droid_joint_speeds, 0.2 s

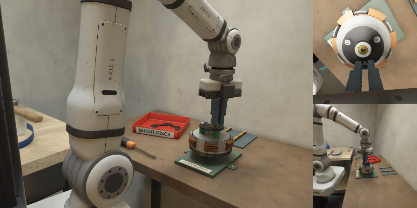R joints -1 1 119 0 61 -69, 443 6 138, 0 0 -100, 94 -34 0, 9. Torso joints 392. Camera -158 -445 384, 61 75 -26, 78 -63 2

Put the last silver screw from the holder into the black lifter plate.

[0.00, 0.04, 0.04, 0.00, -0.07, 0.00, 1.00, 0.000]
